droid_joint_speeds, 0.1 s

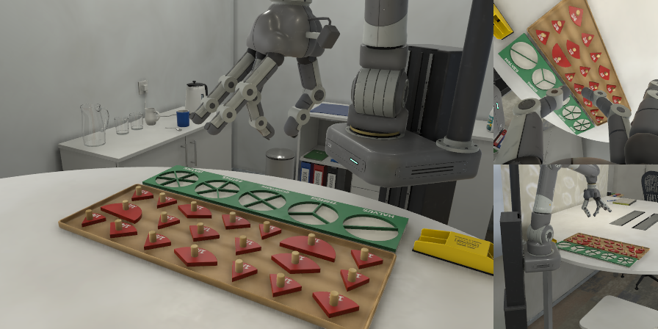R joints -45 9 -5 99 -25 83 5, 442 314 225, 5 0 -100, 98 19 5, 20, tips 0 -23 176, 30 125 157, 0 21 178, -30 125 157. Torso joints 920. Base. Camera 666 904 393, -26 -90 -35, -96 27 1

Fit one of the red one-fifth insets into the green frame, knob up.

[-0.07, 0.57, 0.21, -0.71, -0.07, 0.15, -0.97, 0.87, 0.000, 0.000, 0.000, 0.000, 0.000, 0.000, 0.000, 0.000, 0.000, 0.000, 0.000, 0.000, -0.001, 0.000, 0.000, 0.00]
